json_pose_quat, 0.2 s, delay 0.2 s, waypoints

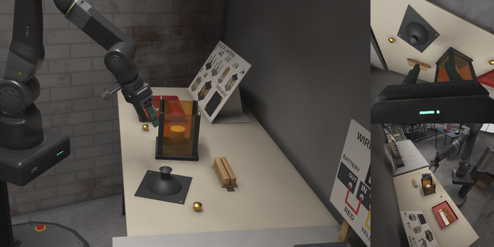R 493 110 191, 37 23 -90, -82 53 -20, 66. Base. Camera 1028 -965 738, -33 85 -42, 92 39 8
{"arm": {"position": [0.493, 0.110, 0.191], "rotation": [0.222, -0.482, 0.847, 0.009], "gripper": 0.066}, "base": [0.000, 0.000, 0.000]}

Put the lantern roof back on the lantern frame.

{"arm": {"position": [0.529, 0.041, 0.141], "rotation": [0.313, -0.268, 0.908, 0.078]}}
